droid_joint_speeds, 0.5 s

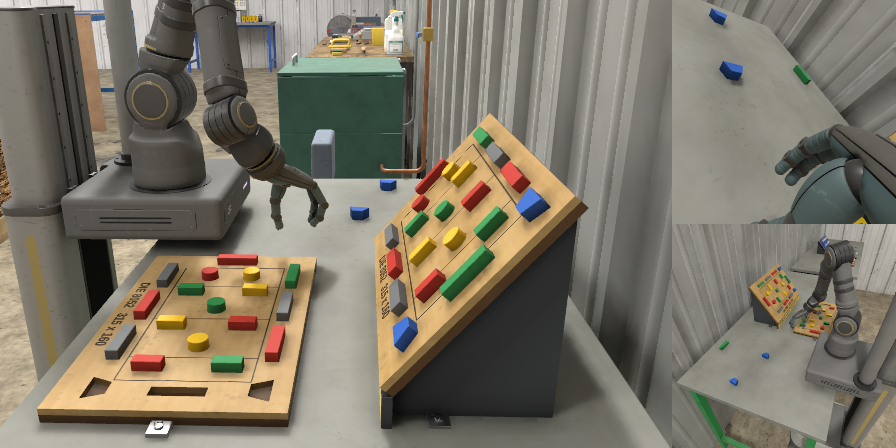R joints 5 15 -47 141 71 53 -130, 307 -123 73, -4 12 -99, 91 41 1, 45, tips 13 10 105, 18 68 106, 3 67 105. Torso joints 591. Base. Camera 424 -1124 433, -5 94 -34, 100 5 -1

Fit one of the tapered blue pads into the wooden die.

[-0.45, -0.01, 0.46, -0.10, 0.18, -0.30, 0.17, 0.44, 0.000, 0.000, 0.000, 0.000, 0.000, 0.000, 0.000, 0.000, 0.000, 0.000, 0.000, 0.000, 0.000]
